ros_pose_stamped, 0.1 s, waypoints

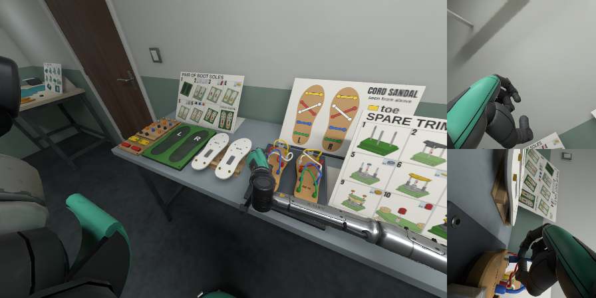R 551 104 65, 83 -32 -46, 44 88 17, 0, tips 15 38 106, 21 53 110, 7 45 63, -10 43 56, -22 42 51. L 479 233 598, 76 0 -65, -65 0 -76, 15, tips 17 -26 106, 17 -68 108, 7 -43 74, -10 -40 66, -21 -39 59. Base. Head 28 33. Camera 131 41 463, 67 39 -63, 46 -89 -5
right_pose: {position: {x: 0.5512, y: 0.1041, z: 0.0646}, orientation: {x: 0.239, y: 0.821, z: -0.045, w: 0.517}}
right_gripper: {position: 0.0000}
right_thumb: {thumb_x: 0.0149, thumb_y: 0.0382, thumb_z: 0.1060}
right_index: {index_x: 0.0207, index_y: 0.0527, index_z: 0.1096}
right_middle: {middle_x: 0.0067, middle_y: 0.0449, middle_z: 0.0628}
right_ring: {ring_x: -0.0101, ring_y: 0.0430, ring_z: 0.0561}
right_little: {little_x: -0.0221, little_y: 0.0416, little_z: 0.0508}
left_pose: {position: {x: 0.4790, y: 0.2332, z: 0.5984}, orientation: {x: -0.642, y: 0.643, z: -0.296, w: 0.294}}
left_gripper: {position: 0.0148}
left_thumb: {thumb_x: 0.0172, thumb_y: -0.0259, thumb_z: 0.1064}
left_index: {index_x: 0.0170, index_y: -0.0682, index_z: 0.1082}
left_middle: {middle_x: 0.0066, middle_y: -0.0431, middle_z: 0.0741}
left_ring: {ring_x: -0.0099, ring_y: -0.0402, ring_z: 0.0661}
left_little: {little_x: -0.0215, little_y: -0.0388, little_z: 0.0595}
base: {forward: 0.0000, left: 0.0000, turn_left: 0.000}
head: {pan: 0.481, tilt: 0.579}

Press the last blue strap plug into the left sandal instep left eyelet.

right_pose: {position: {x: 0.5504, y: 0.1039, z: 0.0623}, orientation: {x: 0.238, y: 0.821, z: -0.045, w: 0.518}}
right_gripper: {position: 0.0005}
right_thumb: {thumb_x: 0.0181, thumb_y: 0.0473, thumb_z: 0.1017}
right_index: {index_x: 0.0207, index_y: 0.0420, index_z: 0.1023}
right_middle: {middle_x: 0.0067, middle_y: 0.0451, middle_z: 0.0632}
right_ring: {ring_x: -0.0103, ring_y: 0.0431, ring_z: 0.0560}
right_little: {little_x: -0.0218, little_y: 0.0416, little_z: 0.0507}
left_pose: {position: {x: 0.4787, y: 0.2329, z: 0.5978}, orientation: {x: -0.641, y: 0.645, z: -0.295, w: 0.294}}
left_gripper: {position: 0.0147}
left_thumb: {thumb_x: 0.0174, thumb_y: -0.0258, thumb_z: 0.1065}
left_index: {index_x: 0.0167, index_y: -0.0682, index_z: 0.1081}
left_middle: {middle_x: 0.0066, middle_y: -0.0434, middle_z: 0.0737}
left_ring: {ring_x: -0.0099, ring_y: -0.0403, ring_z: 0.0656}
left_little: {little_x: -0.0209, little_y: -0.0386, little_z: 0.0593}
base: {forward: -0.0001, left: 0.0001, turn_left: 0.001}
head: {pan: 0.472, tilt: 0.579}
